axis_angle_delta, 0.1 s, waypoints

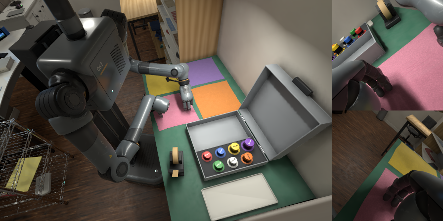R 217 106 777, 0 0 -100, -40 92 1, 50, tips 16 13 123, 27 80 125, 6 80 125, -13 41 66. L 363 172 776, 0 0 -100, -40 91 0, 47, tips 17 -15 124, 26 -79 124, 6 -79 124, -13 -40 67. Base. Camera 476 -449 1599, -22 55 -80, 97 19 -13

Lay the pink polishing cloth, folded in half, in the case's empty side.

right position: 0.0 0.0 -0.1; rotation: -0.73 -0.69 -0.01 0.6; thumb: 0.0 0.0 0.0; index: 0.0 0.0 0.0; middle: 0.0 0.0 0.0; ring: 0.0 0.0 0.0
left position: 0.0 0.0 -0.2; rotation: 0.87 0.50 0.01 0.7; gripper: 5.2; thumb: 0.0 0.2 0.0; index: 0.0 -0.2 0.0; middle: 0.0 -0.1 0.1; ring: 0.0 0.0 0.1
base: 0.0 0.0 0.0
